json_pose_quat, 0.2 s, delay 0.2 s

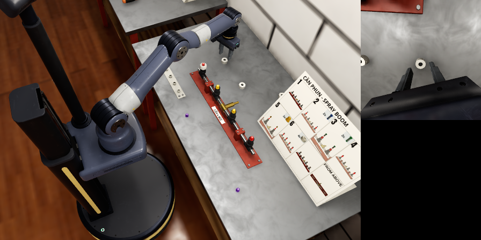R 694 212 53, 0 0 -100, -34 94 0, 46. Base. Camera 57 -695 1130, 22 50 -84, 92 -40 0
{"arm": {"position": [0.694, 0.212, 0.053], "rotation": [0.001, -0.174, 0.985, -0.002], "gripper": 0.046}, "base": [0.000, 0.000, 0.000]}

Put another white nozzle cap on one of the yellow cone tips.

{"arm": {"position": [0.695, 0.211, 0.045], "rotation": [0.001, -0.172, 0.985, -0.002]}}
